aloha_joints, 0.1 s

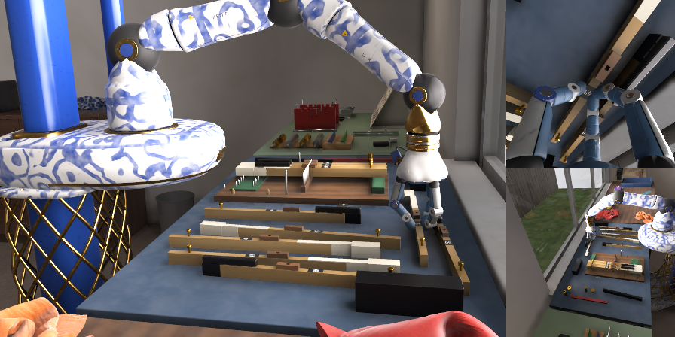R joints -9 71 -26 64 32 51 -21, 647 -47 788, 0 0 -100, 100 -1 0, 6, tips 0 -15 145, 5 7 142, -5 7 142. Torso joints 584. Base. Camera 564 -1041 1137, -23 95 -23, 97 23 -5
[-0.152, 1.247, -0.450, 1.123, 0.563, 0.887, -0.371, 0.04, 0.000, -0.015, 0.145, 0.005, 0.007, 0.142, -0.005, 0.007, 0.142, 0.584, 0.000, 0.000, 0.000]

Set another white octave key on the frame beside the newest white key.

[-0.155, 1.228, -0.453, 1.134, 0.559, 0.895, -0.371, 0.10, 0.000, 0.010, 0.130, -0.016, -0.009, 0.123, 0.016, -0.009, 0.123, 0.584, 0.000, 0.000, 0.000]
